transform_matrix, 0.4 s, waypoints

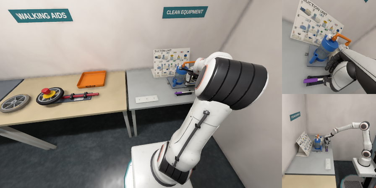R 592 -343 134, 0 -1 -100, 85 -52 0, 24, tips 22 43 176, 34 88 178, 9 89 177, -14 57 93, -30 56 84. Base. Camera 20 144 691, 67 -9 -74, -14 -99 0
matrix: 0.521 0.853 -0.002 0.592 0.853 -0.521 -0.007 -0.343 -0.007 0.001 -1.000 0.134; gripper: 0.024; thumb: 0.022 0.043 0.176; index: 0.034 0.088 0.178; middle: 0.009 0.089 0.177; ring: -0.014 0.057 0.093; little: -0.030 0.056 0.084
base: 0.000 0.000 0.000

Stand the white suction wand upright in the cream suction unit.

matrix: 0.109 0.994 0.003 0.591 0.994 -0.109 0.003 -0.325 0.003 0.002 -1.000 0.079; gripper: 0.027; thumb: 0.022 0.042 0.177; index: 0.034 0.090 0.179; middle: 0.009 0.090 0.178; ring: -0.014 0.057 0.094
